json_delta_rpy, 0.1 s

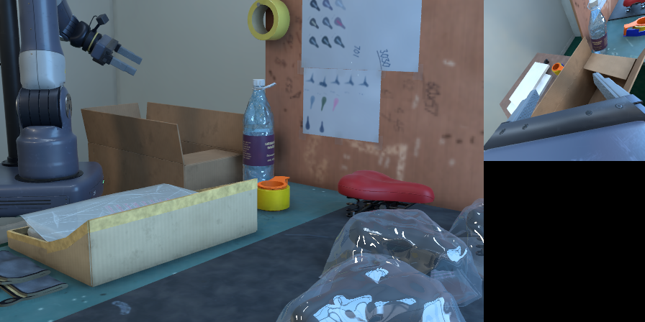R 245 313 1096, 86 7 -50, -4 -98 -21, 110. Camera 461 -1511 1186, 5 98 -21, 100 -5 -1

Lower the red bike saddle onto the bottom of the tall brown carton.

{"arm": {"position": {"x": 11.0, "y": -12.6, "z": -2.0}, "rotation": {"roll": 2.3, "pitch": 1.1, "yaw": -3.1}}}
